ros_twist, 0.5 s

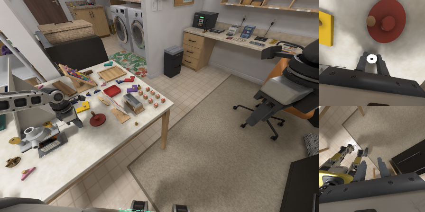R 302 -239 309, 0 0 -100, 42 -91 0, 33. L 418 469 28, 0 0 -100, -74 -68 0, 27. Base. Head 4 48. Camera 119 6 541, 67 5 -74, 7 -100 0

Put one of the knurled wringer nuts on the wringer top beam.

right_twist: {linear: {x: 0.000, y: 0.000, z: 0.000}, angular: {x: 0.00, y: 0.00, z: 0.00}}
right_gripper: {position: 0.033}
left_twist: {linear: {x: -0.048, y: -0.093, z: 0.174}, angular: {x: 0.00, y: -0.01, z: -0.30}}
left_gripper: {position: 0.000}
cmd_vel: {linear: {x: 0.000, y: 0.000}, angular: {z: 0.000}}
head: {pan: 0.00, tilt: 0.00}
